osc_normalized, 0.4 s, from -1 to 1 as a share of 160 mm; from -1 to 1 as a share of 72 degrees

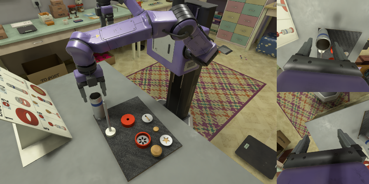R 396 -151 259, 0 0 -100, 0 100 0, 94. L 610 175 137, 0 0 -100, -100 8 0, 68. Base. Camera 699 669 561, -39 -65 -66, -85 52 -1

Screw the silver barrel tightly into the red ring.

[0.000, 0.000, 0.000, 0.000, 0.000, 0.000, -1.00, -0.002, 0.001, -0.062, 0.000, 0.000, 0.000, 0.41, 0.000, 0.000, 0.000]
